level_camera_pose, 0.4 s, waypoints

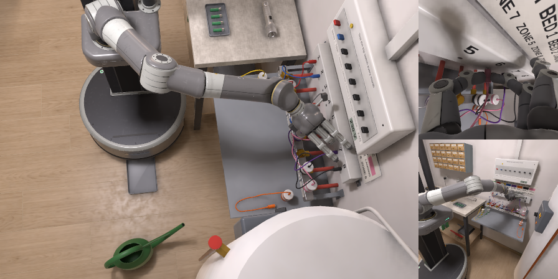R 512 1343 459, 76 53 -37, 10 -67 -74, 7, tips 0 -17 157, 30 96 176, 0 13 159, -30 95 176. Base. Camera 1597, 6 95 31, 100 -6 0
R628836365576553463510433426007t500500500i500500500m500500500r500500500 B500500500

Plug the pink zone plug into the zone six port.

R631836365577552463510433426000t500519488i500499500m500470479r500499500
